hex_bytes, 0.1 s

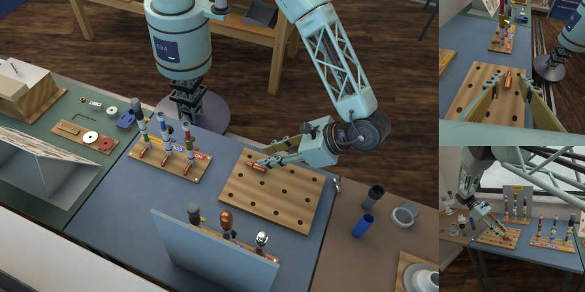R 142 876 616, -64 71 28, 39 -1 92, 44. Base. Camera 977, -2 80 60, 100 2 0

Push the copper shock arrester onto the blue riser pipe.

7FB803808800800800BF9800800800
